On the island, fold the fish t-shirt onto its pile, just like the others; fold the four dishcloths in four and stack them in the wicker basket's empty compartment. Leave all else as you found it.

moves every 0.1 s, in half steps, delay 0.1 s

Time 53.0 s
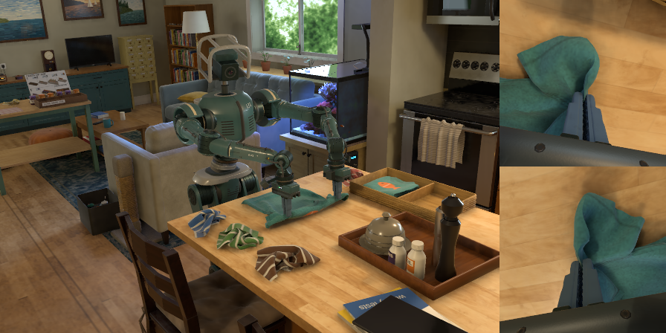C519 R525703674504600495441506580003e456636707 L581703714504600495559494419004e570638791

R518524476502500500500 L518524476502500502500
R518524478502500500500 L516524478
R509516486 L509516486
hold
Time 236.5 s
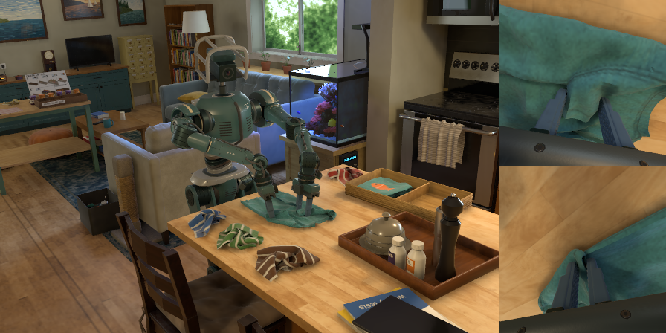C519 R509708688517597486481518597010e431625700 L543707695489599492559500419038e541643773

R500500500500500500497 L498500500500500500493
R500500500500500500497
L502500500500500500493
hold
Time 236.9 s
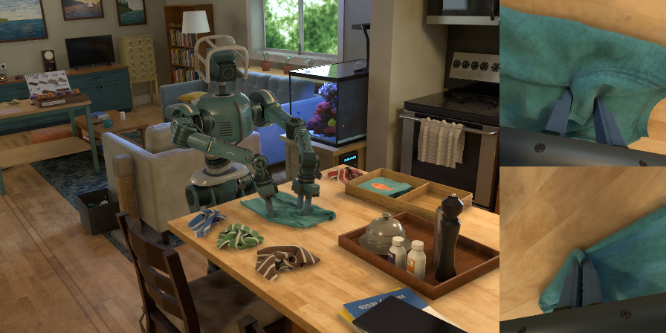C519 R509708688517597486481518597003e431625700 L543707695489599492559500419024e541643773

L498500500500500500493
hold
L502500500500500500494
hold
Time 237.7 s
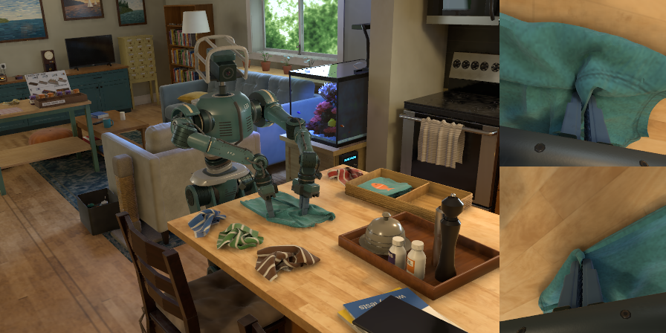C519 R509708688517597486481518597003e431625700 L543707695489599492559500419006e542642773

R500500500 L500500500500500500497
L500500500500500500504
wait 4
R498490498502496500500 L504490501498500502500
R495478497504494497500 L507478505
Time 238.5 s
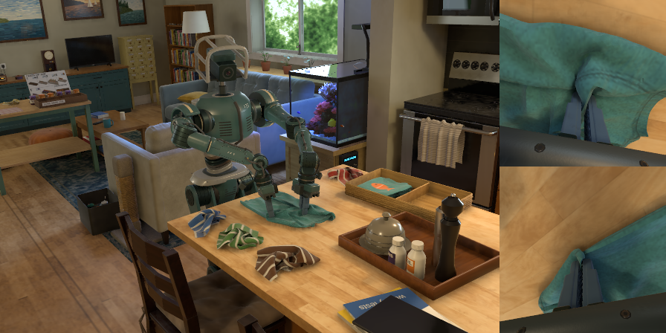C519 R509707688517598486480517596003e430624700 L543707695489599492559500419006e543642774

R495474497504492497500 L509474506498500502500
R495476497504492497500 L507474507498500502500
R495476495504492497500 L507474505498500502500
R495478495504492499500e486490501 L507476505498500502500
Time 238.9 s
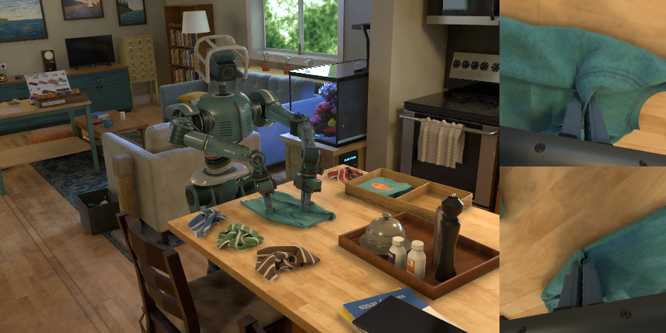C519 R508702687520597490475515596003e426623700 L545701696487599490559500419006e548639776

R498486498e494492501 L505486503
Re498496500
L500500500
hold
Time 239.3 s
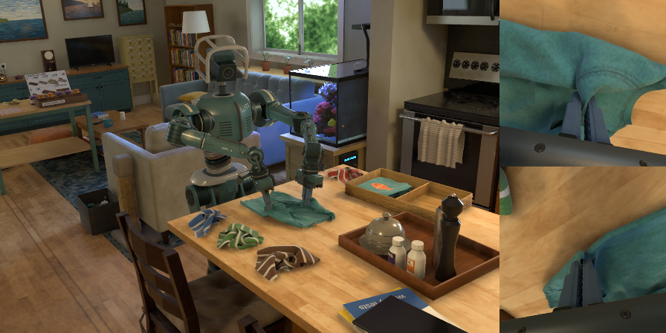C519 R508699686520598491472514595003e426622700 L546699697486599490559500419006e550638777

hold
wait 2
L502500500
hold
hold
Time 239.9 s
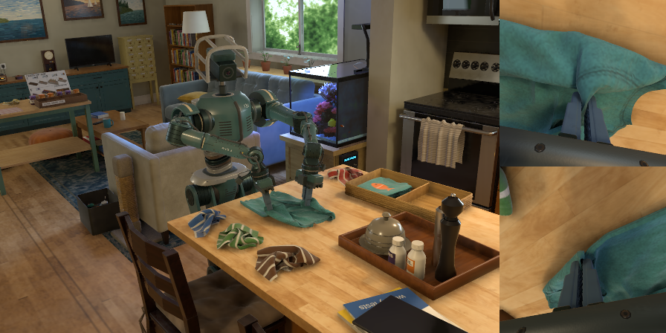C519 R508699686520598491472514595003e426622700 L546699697487599490559500419006e550638777

hold
R500494500504514501500 L509490506498500502500
R500490500509526502500 L519480515
R502488500511532504500 L526476519497500505500
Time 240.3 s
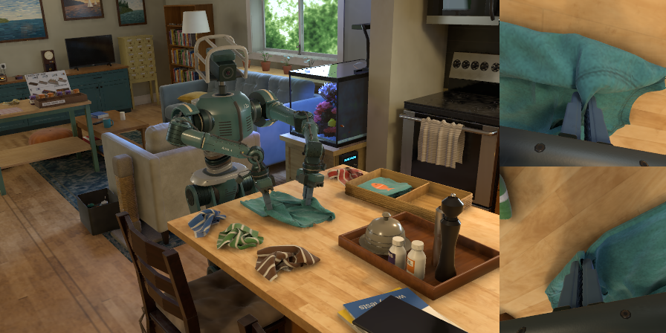C519 R508698686519598493482511598003e426622700 L548697698486598489559500419006e553636779

R504488499511532504500 L524476520497500505500
R502488498509532504500 L524476518497500505500
R500488500509532506500e515486505 L523476516
R502488500511532504500e511490504 L524476518498500502500e525484522
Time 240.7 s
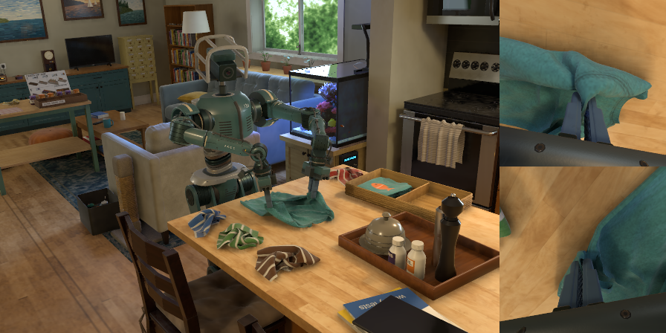C519 R508696686514599496506503600003e429620700 L553692703482598487559500419006e561634784

R502488500511532504500e515494503 L524476520497500505500e529484523
R502488500511530504500 L524478518
R502488500511530504500 L524480518497500505500
R500494498510532500500 L524488520495500507500
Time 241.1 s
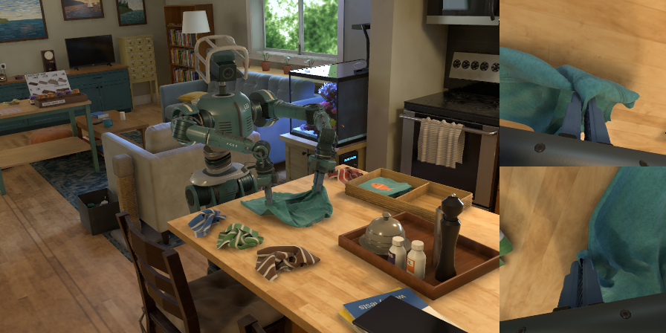C519 R509693686510599502530495595003e432619701 L558687707479597485559500419006e566632790

R498502498510532498500 L527496521493498507500
R497504496509530496500 L529502523494498509500
R497502496511530494500 L529502523494498509500
R497502496511532494500 L529500523494498509500
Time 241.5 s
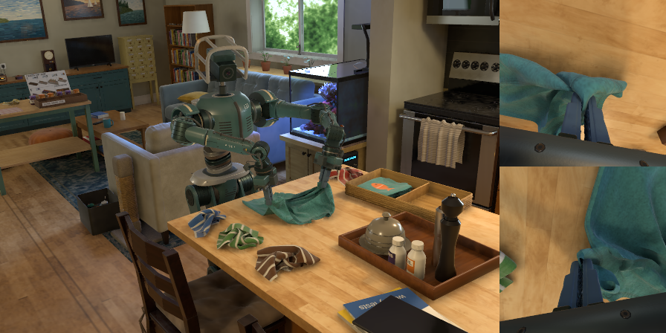C519 R508693685514599506552487585003e430621700 L564687712473594480560500420006e573634797

R495504497509532494500 L527500523494498509500
R495504497509530496500e487500498 L529502523494498509500
R497502496511530496500 L529502521494498509500
R497502494509532494500 L529502521494498509500e517504535
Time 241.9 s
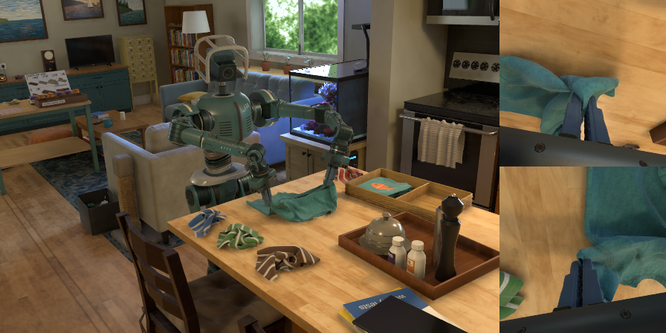C519 R507694684520597510570479568003e427622700 L571687717467591474561500421006e578636805

R497504494509530494500 L527502523494498509500
R495508497509526492500 L525510522493498507500
R495512497509522492500 L522518518491498508500
R495512497508518490500 L519522515494498509500
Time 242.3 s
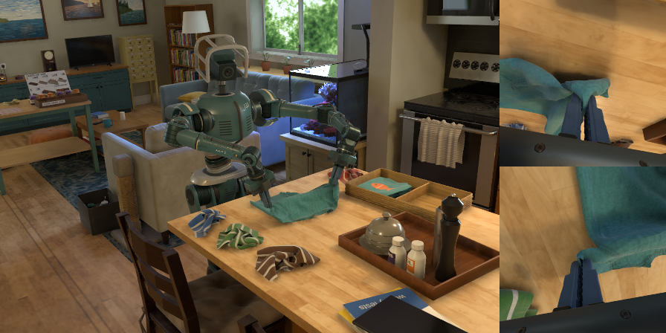C519 R506696684527595511581471551003e422623699 L576689721461587469562499422006e581639811

R495512495508518490500 L520522517494496509500
R493514495506518491500 L518522517493496507500
R493512497506518491500 L520522518493498507500
R493512495506518491500 L520522517493498507500
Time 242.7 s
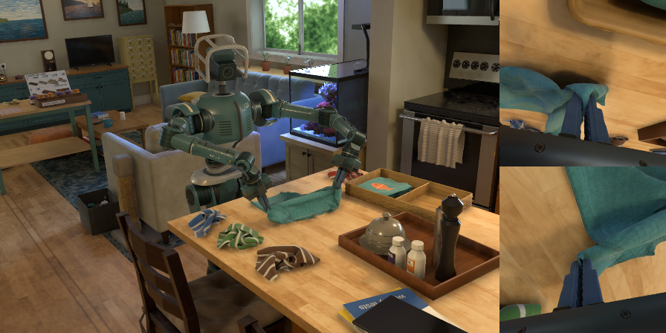C519 R505698683536592512584462538003e417626699 L580694725456582463564500423006e583643817

R495514495508518490500 L522522516493496507500
R495514493508520490500 L522522518493496507500
R493510493507518493500 L520520518495498507500
R493506495503510495500 L513512512497498505500
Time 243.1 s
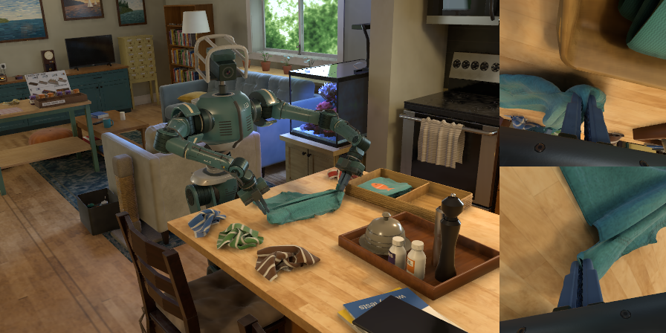C519 R504701682545589512586454523003e412629699 L583699728452577458565500424006e584648821

R495502497500504500504
L505500503502500498500
hold
R497500496
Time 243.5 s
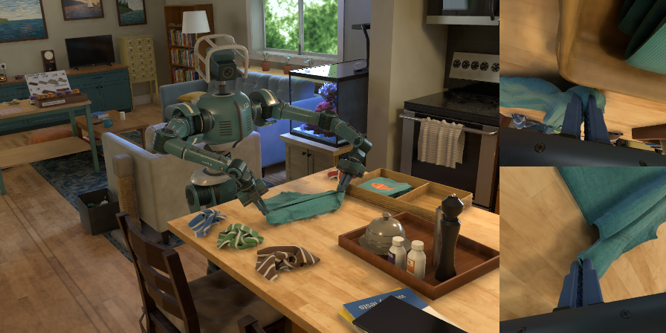C519 R504701682546588512586453521003e412629699 L584699729451576457566500425006e584648821

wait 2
R488506500497492507500 L490506510508502490500
R477512507496486511500e504490501 L475514517517504480500e506478509
R473516507494484513500 L469514520518504476500e508468509
R475514507493484516500 L469514520518504476500e505472503
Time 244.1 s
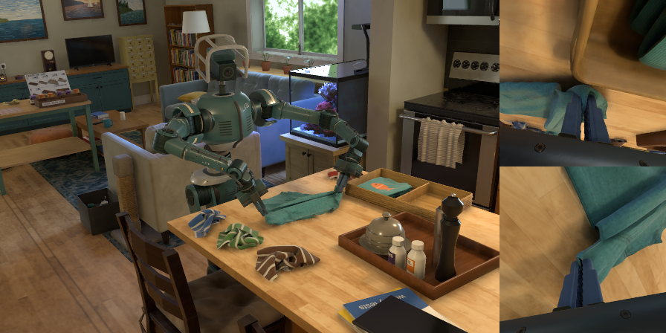C519 R502703683541590513586457527003e412628699 L580701731457583464564500423006e585645823

R479512506493486516500 L475514517518504478500
R485512505494486513500 L480516514518504480500
R486512503494488513500 L482516510516504478500
R484512503494488513500 L481516508516506478500
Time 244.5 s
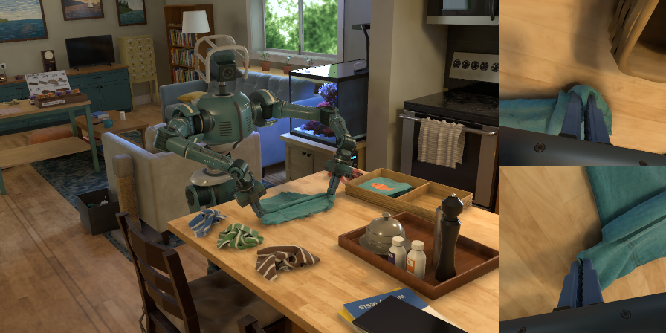C519 R498706685531594513586466538003e415627699 L574704734470592476562500422006e585641820

R484510503493488514500 L482516510516506478500
R487510505494490513500 L484516511517504480500
R490506502496494509500 L491510508510502488500
hold
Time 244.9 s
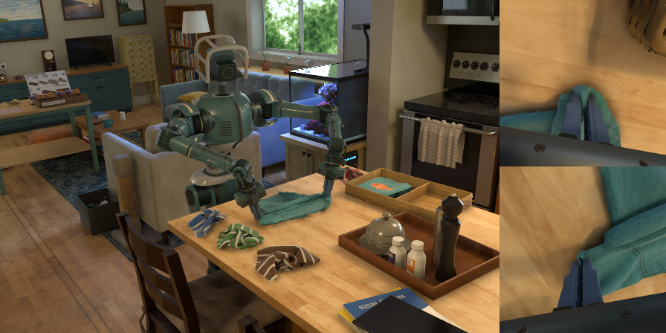C519 R496708686522597512586475544003e417626699 L570707736482597486559500420006e583639816

L501504504
hold
R498500498500498502527 L500504502502500498528
hold
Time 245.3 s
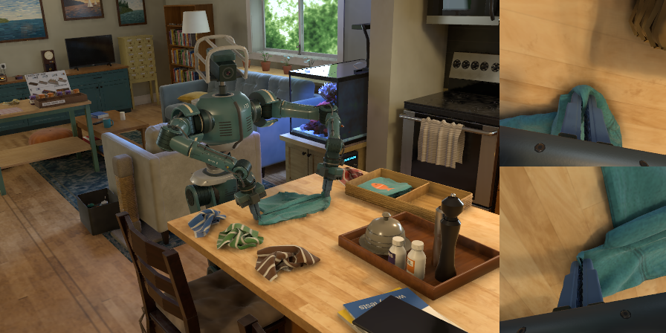C519 R495708686522597512586475545010e417626699 L570708736483598487559500420013e583639816

hold
hold
L500500500
hold
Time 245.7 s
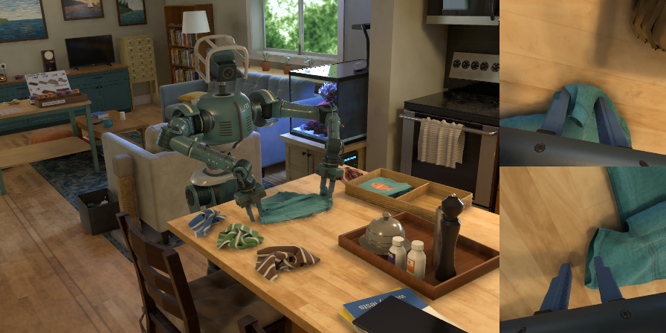C519 R495708686521597512586476546030e417626699 L570708736483598487559500419034e583639816

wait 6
R500502502 L498502500
hold
hold
hold
R500482500496492503504 L500484500504500497500
R500462500495484507500 L500466500505500493500
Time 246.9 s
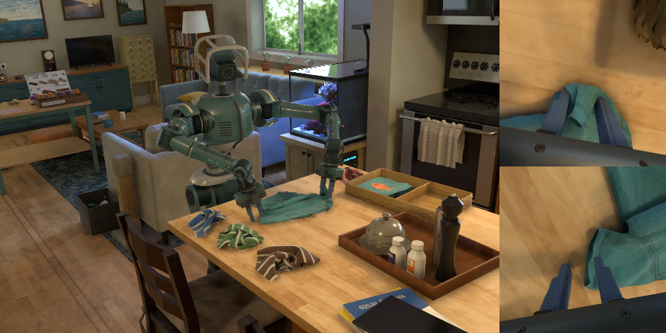C519 R495708686520597512585476546031e417625699 L570708736484598488559500419034e583639816

R500452500495482507500 L500458498505500493500
R500458500495482507500 L500462498505500493500
R507472503495476505500 L499476496503500495500
R515490503494470501500e519490502 L499490494502500498500e496486491
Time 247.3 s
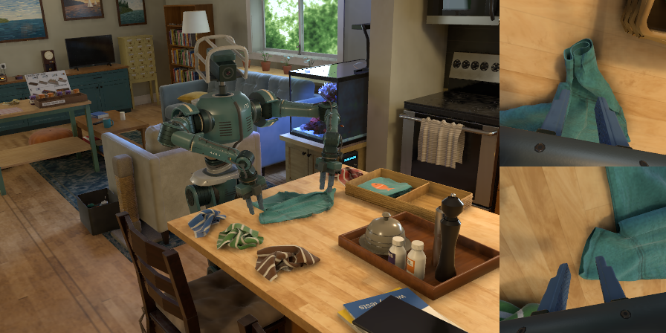C519 R496699686514598510579483559034e419622700 L570699736489599491559499419034e583634814

R517496505494470499500 L500496492500500498500
R517496503494470499500 L500496492
R517498503494470499500 L498496492500500498500
R517498505494470499500 L498496492500500498500
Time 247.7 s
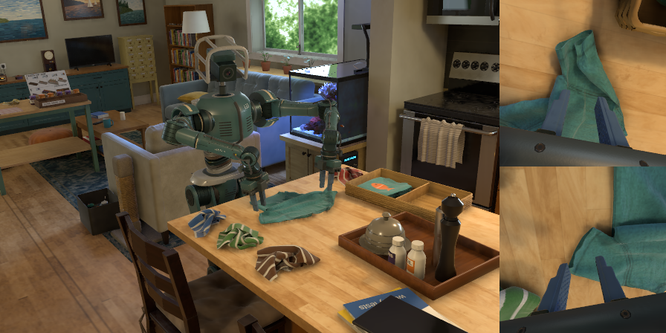C519 R499698687512599509563486577034e423621700 L570698734490599491559499419034e582633812

R517496505494468499500 L498496492500500498500
R517496505494468499500 L498496492500500498500
R517498503494470499500 L500498492
R517498505494470499500 L500498492498500498500
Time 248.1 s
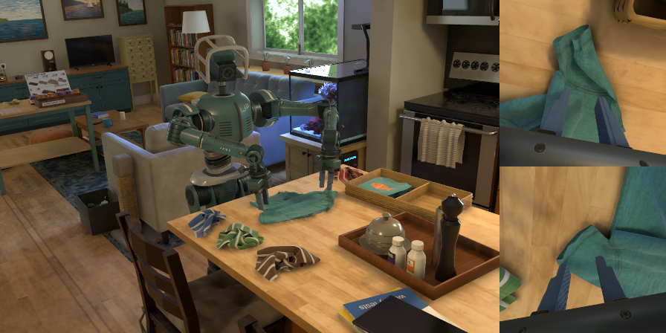C519 R503697688511599507542489590034e427622700 L569697732492599491559498419034e581632810

R517498505495470497500e515498501 L498496492
R517496503493470497500e517492503 L498496492500500498500
R517496503494470499500 L498496492
R517496505494470499500 L498496492500500498500
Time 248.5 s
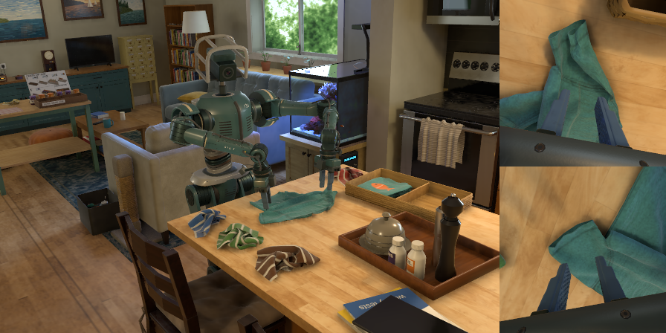C519 R507696689511599504520493598034e431621701 L569697731493599490559496419034e580632809

R517498505494470499500 L500496492
R517498505494468499500 L500496492500500498500
R517496503494470499500 L500496492499500496500
R517496503494470499500 L498496492
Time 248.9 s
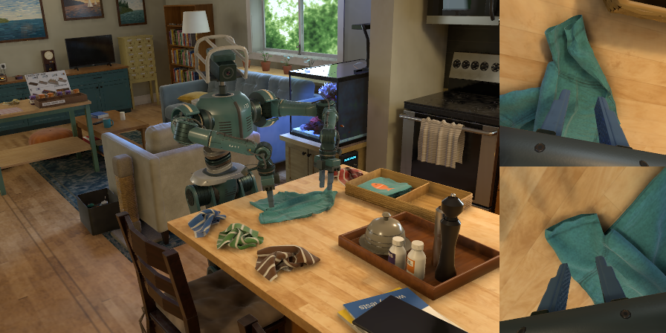C519 R511696690510599503496498600034e434622701 L569696729494599490559495419034e580631808

R517496505494470499500 L498496492498498498500
R517496505494470499500 L500496492
R517496505496470499500 L498496492500500498500
R517498505496468499500e515494505 L498496492
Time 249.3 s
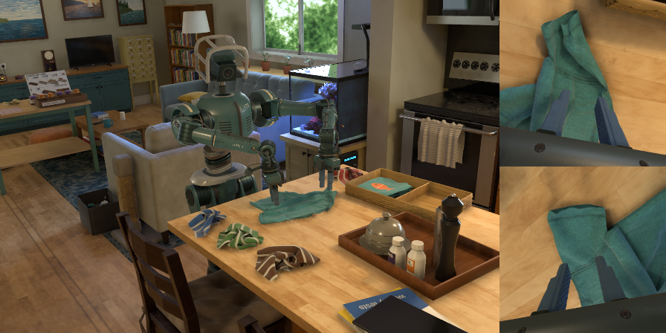C519 R515695691511599500473503596034e437622701 L569695727496599489560493420034e579631806

R517498503494470499500e515494505 L498496492500500498500
R519496502494470499500 L498496492498500498500
R517496505494470499500 L500496492
R515496505493472497500 L501498494500500498500
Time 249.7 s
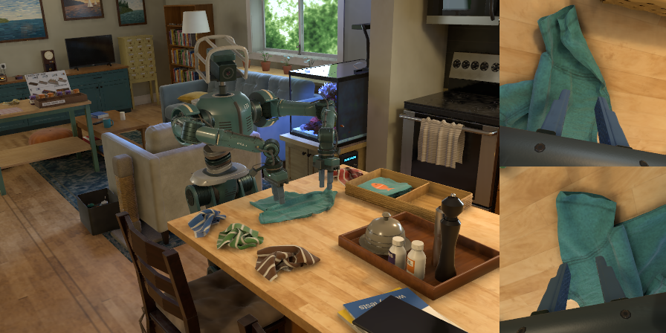C519 R519694692511599499451507587034e440622702 L569694725497599488559492420034e578631805

R511498502496482499500 L499498496
hold
L500500500
hold
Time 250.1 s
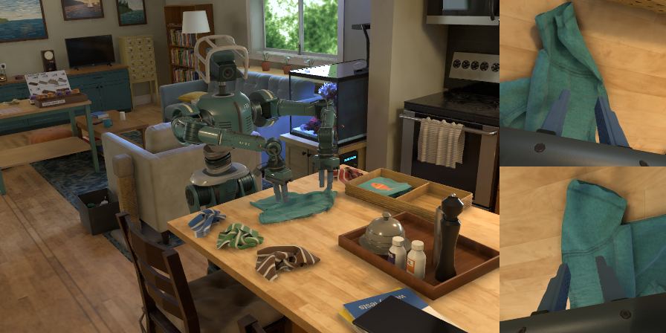C519 R521694692512599498442509581034e441622703 L569694724498599488559491420034e578631805

R502502500502502500500 L502502500500498500500
R511512496504508501500 L504514491503488504500
R524524489507516505500 L508526480507478507500
R532530486507518507500 L511530475509474506500
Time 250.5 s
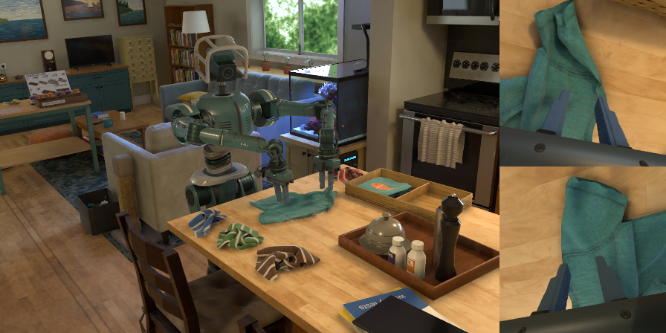C519 R523696691511599500447506584034e445625704 L570696722497599490566495425034e576633801

R532530486510518508500 L511532475509474506500
R530528486509520506500 L511530475509474506500
R528528488507518505500 L510530478507476507500
R517528493505510503500 L506526487505486503500
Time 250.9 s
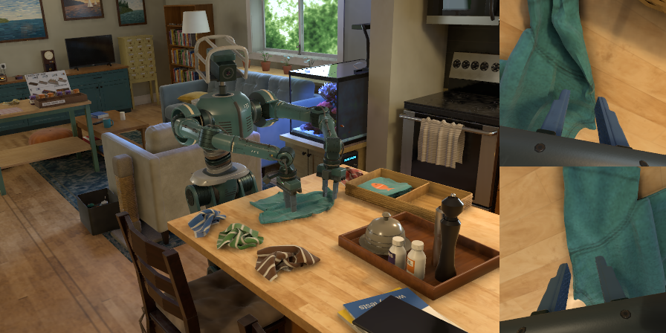C519 R530703688506600505459497591034e457632708 L572703717493600496580503440034e569638793

R506524499 L504522497
R500522500 L500520500
R500522500 L500520500
R500524500 L500520500
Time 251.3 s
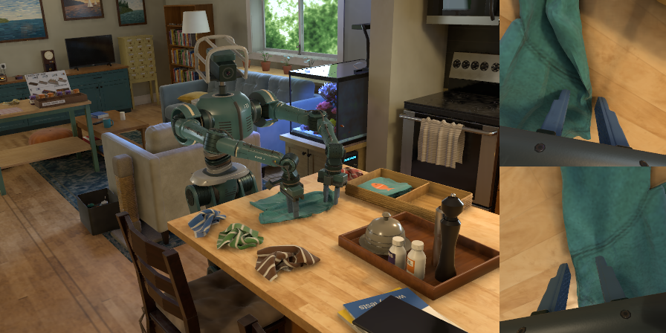C519 R531708688505600506460496592034e459636710 L573708716493600497581504441034e568640791

R500522500 L500518500
R500512500 L500512500
hold
hold
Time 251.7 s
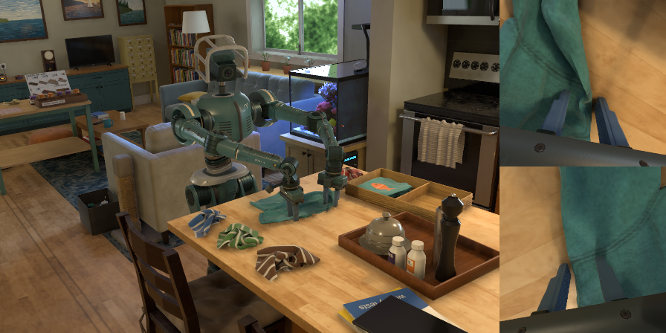C519 R530711688505600506460497592034e459637710 L573709716493600497581504441034e567641791

hold
hold
L500508500
L500504500
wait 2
R500502500500500500493 L500504500500498500493
R498502500e502490500 L498504500
R498502502500500500493e500494498 L498504502500500500493
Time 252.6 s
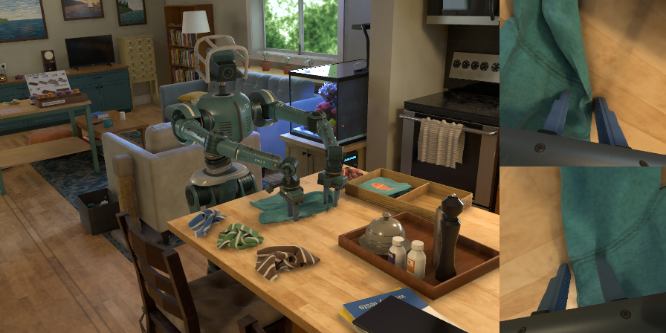C519 R530711688505600506460496592028e459636710 L573709716493600497581504442027e567641791

R500502502498500500493e497498496 L498504502e503494504
R498502502500500500493e500496498 L498504502500500500493
R500504500500500500493e498496500
R498502502500500500493e500500498 L498504502500500500494
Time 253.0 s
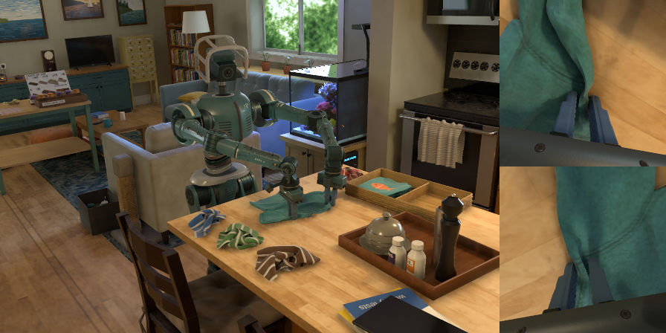C519 R530711688505600506460496592014e459636710 L572709717493600497581504441015e568640791

R498504502500500500495e495504497
R500504500500502500497 L500504500500500500497
R500502498500502500497
R500504498500500500500 L500506500500500500497
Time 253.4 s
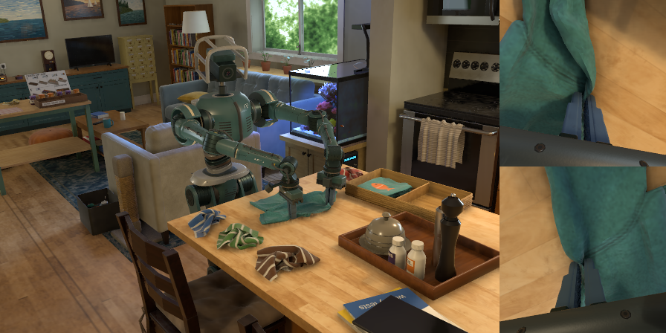C519 R530710689505600506461497592004e458636709 L572709717493600497581504441004e568640792

R500504498500500500497
hold
R500498500500498500500 L500500502500502500504
R496474501500496498500 L497478507496506501500
